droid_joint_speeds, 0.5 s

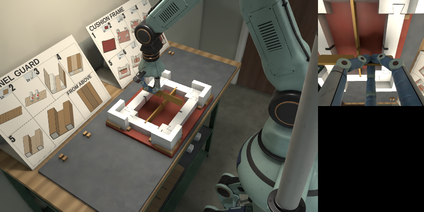R joints -2 18 110 -4 42 34, 436 5 115, 1 -4 -100, 87 -49 3, 5, tips 0 -10 147, 8 3 147, -12 7 147. Torso joints 255. Base. Camera -5 645 782, 39 -60 -70, -85 -53 -1

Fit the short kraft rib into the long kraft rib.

[-0.01, 0.05, 0.02, -0.01, -0.07, 0.02, 1.00, 0.000, 0.000, 0.000, 0.000, 0.000, 0.000, 0.000, 0.000, 0.000, 0.000, 0.000, 0.000, 0.000]
